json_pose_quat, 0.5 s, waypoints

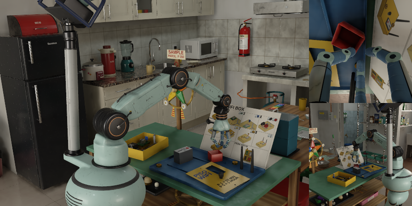R 632 -117 89, 0 0 -100, 85 -53 0, 24, tips 0 -20 146, 17 10 146, -17 10 146. Base. Camera -834 -1096 804, 68 69 -26, 70 -71 -5
{"arm": {"position": [0.632, -0.117, 0.089], "rotation": [0.002, -0.875, -0.485, 0.000], "gripper": 0.024, "thumb": [0.000, -0.020, 0.146], "index": [0.017, 0.010, 0.146], "middle": [-0.017, 0.010, 0.146]}, "base": [0.000, 0.000, 0.000]}

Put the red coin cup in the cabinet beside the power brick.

{"arm": {"position": [0.632, -0.115, 0.047], "rotation": [0.001, -0.877, -0.481, 0.000], "index": [0.018, 0.010, 0.146], "middle": [-0.017, 0.010, 0.147]}}
